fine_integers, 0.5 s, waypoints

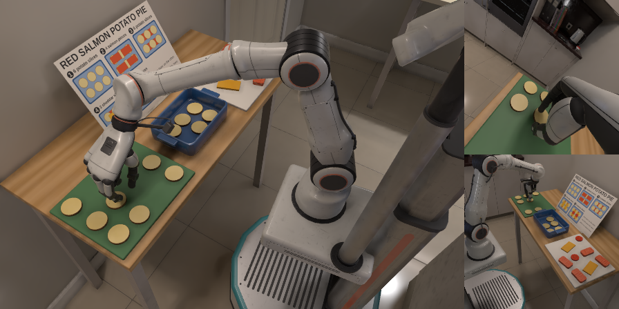R 569 270 59, 0 -2 -100, 17 99 -2, 15, tips 22 41 176, 22 91 178, 8 62 105, -14 57 94, -30 55 85. Base. Camera 97 678 909, 23 -59 -77, -92 -39 3
56908,27006,5897,-2656,-31299,348,1466,2173,4056,17612,2243,9122,17772,813,6182,10540,-1390,5696,9386,-3031,5529,8462,0,0,0

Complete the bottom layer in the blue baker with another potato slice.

57236,29466,5365,-2065,-31402,-189,1485,2161,4059,17606,2210,9219,17776,783,6165,10545,-1397,5698,9409,-2968,5533,8399,-9,19,1
